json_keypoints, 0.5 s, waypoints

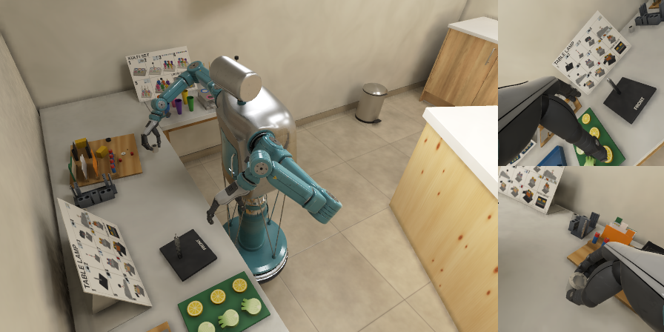R 430 -330 79, -10 41 -91, 97 26 1, 28, tips 15 24 125, 21 66 126, 4 66 125. L 310 420 302, 0 0 -100, -100 0 0, 96, tips 15 12 123, 21 -106 124, 4 -106 125. Base. Camera 555 1086 1129, -33 -68 -66, -91 41 3
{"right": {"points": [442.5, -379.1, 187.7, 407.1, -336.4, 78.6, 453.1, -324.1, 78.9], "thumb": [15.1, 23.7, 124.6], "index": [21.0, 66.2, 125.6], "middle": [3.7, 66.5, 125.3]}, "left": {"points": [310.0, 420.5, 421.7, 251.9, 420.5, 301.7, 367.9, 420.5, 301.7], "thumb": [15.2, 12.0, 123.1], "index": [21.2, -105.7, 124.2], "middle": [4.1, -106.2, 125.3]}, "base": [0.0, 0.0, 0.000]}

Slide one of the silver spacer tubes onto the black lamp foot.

{"right": {"points": [442.0, -379.5, 187.8, 414.0, -334.8, 78.8, 445.4, -326.4, 79.0], "thumb": [16.5, 34.0, 122.6], "index": [20.6, 58.3, 123.6], "middle": [3.8, 63.5, 124.3]}, "left": {"points": [309.2, 419.7, 421.9, 251.2, 419.7, 301.9, 367.2, 419.7, 301.8]}, "base": [-8.2, -18.7, 0.168]}
